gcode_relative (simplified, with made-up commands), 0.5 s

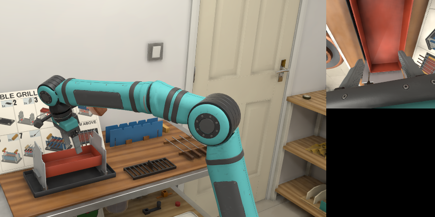R 685 357 143, 5 -26 -96, 98 19 0, 74. Camera -498 699 742, 81 -48 -35, -50 -87 6

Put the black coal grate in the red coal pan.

G91 G1 X-77.7 Y-71.6 Z-5.9 A3.5 B0.9 C19.9 S30.2
